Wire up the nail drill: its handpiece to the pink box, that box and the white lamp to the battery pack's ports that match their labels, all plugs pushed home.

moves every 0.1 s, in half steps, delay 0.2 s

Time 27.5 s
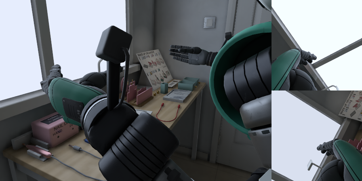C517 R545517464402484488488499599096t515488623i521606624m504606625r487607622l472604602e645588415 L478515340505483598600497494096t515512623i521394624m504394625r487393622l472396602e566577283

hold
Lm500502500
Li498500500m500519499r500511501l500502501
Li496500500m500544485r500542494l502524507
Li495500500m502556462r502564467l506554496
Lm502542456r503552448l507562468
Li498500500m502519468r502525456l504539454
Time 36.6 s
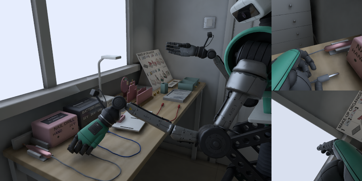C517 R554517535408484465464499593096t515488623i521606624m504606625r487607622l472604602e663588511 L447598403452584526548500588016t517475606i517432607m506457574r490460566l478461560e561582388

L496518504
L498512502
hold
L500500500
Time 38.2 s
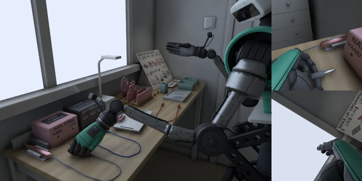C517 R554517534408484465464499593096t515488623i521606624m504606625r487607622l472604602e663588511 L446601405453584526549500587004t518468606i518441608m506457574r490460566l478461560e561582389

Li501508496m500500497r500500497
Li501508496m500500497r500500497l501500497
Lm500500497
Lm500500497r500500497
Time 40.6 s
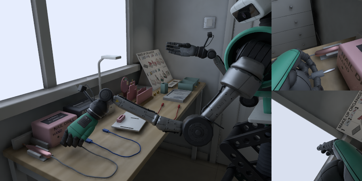C517 R554517534408484465464499593096t515488623i521606624m504606625r487607622l472604602e663588511 L438595407458588521544500590001t517465606i518443607m506455563r490458556l478458551e549575394

L494496505
hold
hold
hold
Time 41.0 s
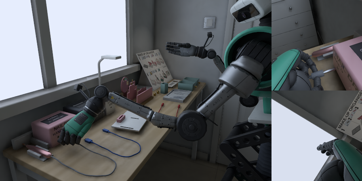C517 R554517534408484465464499593096t515488623i521606624m504606625r487607622l472604602e663588511 L437594408461590519544500590001t517465606i518443607m506455563r490458556l478458551e546573396

L496498502
L493498507
L491498509
L493500507
L492498505
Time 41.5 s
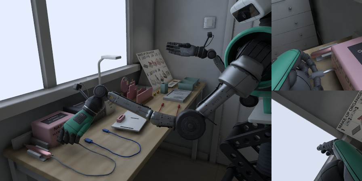C517 R554517534408484465464499593096t515488623i521606624m504606625r487607622l472604602e663588511 L436594409461590519544500590001t517465606i518443607m506455563r490458556l478458551e545572397

L491498507
hold
hold
hold
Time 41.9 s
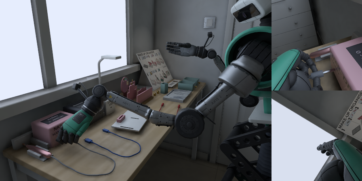C517 R554517534408484464464499593096t515488623i521606624m504606625r487607622l472604602e663588511 L435594409461590519544500590001t516465606i518442607m506455563r490458556l478458551e545571398

L494500505
L491500507
L487500513500498500500
L485500515500496500500
L483498516500494500500
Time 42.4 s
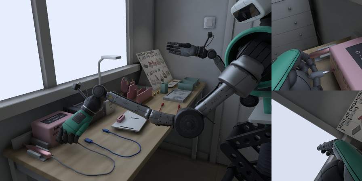C517 R554517534408484465464499593096t515488623i521606624m504606625r487607622l472604602e663588511 L434594409461590519544500590001t517465606i518442608m506455563r490458556l478458551e544570399

L481496516500492502500
L479496516500490502500
L479496516500490500500
L481496516500490500500
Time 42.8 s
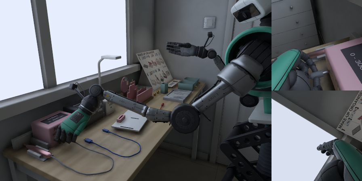C517 R554517534408484464464499593096t515488623i521606624m504606625r487607622l472604602e663588511 L432594411460590517539500592001t516465606i518442608m506455563r490458556l478458551e541567402

L482496518500490502500
L480496518500490502500
L483496514
L489494511500498500500
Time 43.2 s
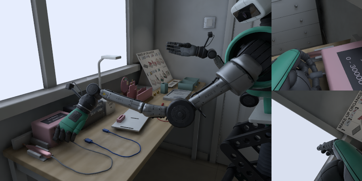C517 R554517534408484465464499593096t515488623i521606624m504606625r487607622l472604602e663588511 L429594412459590514532500595001t514465606i518442608m506455563r490458556l478458551e538563406

hold
hold
hold
L495496509500506500500
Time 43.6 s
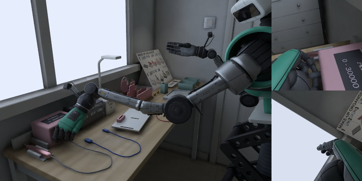C517 R554517534408484464464499593096t515488623i521606624m504606625r487607622l472604602e663588511 L428595412459590513529500596001t514464606i518442608m506455563r490458556l478458551e537562407

L496496504500512500500
L498498502500518502500
L500498500500520502500
L502498500500518500500
L502498500500514500500
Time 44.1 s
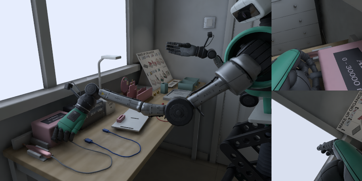C517 R554517534408484465464499593096t515488623i521606624m504606625r487607622l472604602e663588511 L428595412459590516537500593001t515465606i518442608m506455563r490458556l478458551e539565404

hold
hold
hold
Lt502487493i503513493
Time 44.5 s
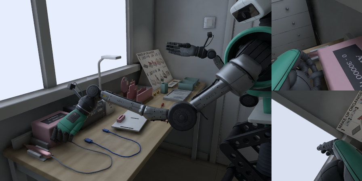C517 R554517534408484465464499593096t515488623i521606624m504606625r487607622l472604602e663588511 L429595412461590519544500590001t517465606i518442608m506455563r490458556l478458551e540567402

Lt500499500i500501500
Lt500501500i500499500
L500500500t500502500i500499500
Lt500502499i500499499
Lt500503499i500499499
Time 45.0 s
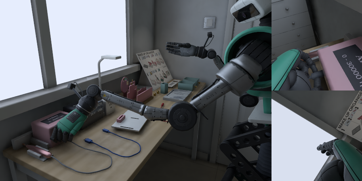C517 R554517534408484465464499593096t515488623i521606624m504606625r487607622l472604602e663588511 L429594412461590519544500590004t517467607i518440609m506455563r490458556l478458551e540567402

Lt500506499i499494499m500501504r500500503l500501503
Lt500504500i499493499m500502507r500501504
Lt501502501i500495500m500502508r501503505l501502506
Li500499501m500500506r500501505l500501503
